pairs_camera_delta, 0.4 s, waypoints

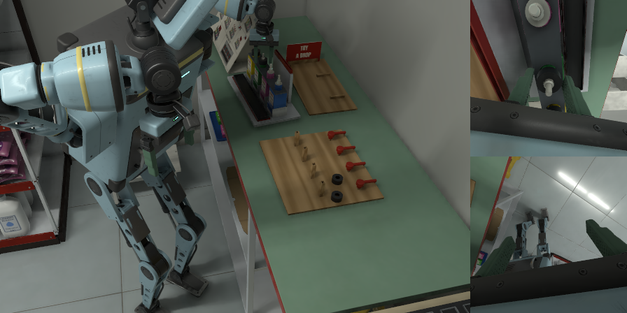R -137 -5 998, 1 75 67, -56 56 -62, 110. L 111 -385 1832, 0 75 67, -100 -4 4, 45. Base. Camera 1091, 0 -75 -67

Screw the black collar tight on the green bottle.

R: position x=+0 y=+0 z=+1 rotation rx=+0.1 ry=-0.2 rz=+0.2 | L: position x=+0 y=+0 z=+0 rotation rx=+0.0 ry=-38.0 rz=-33.7 | base forward=+0 left=+0 turn_left=+0.0
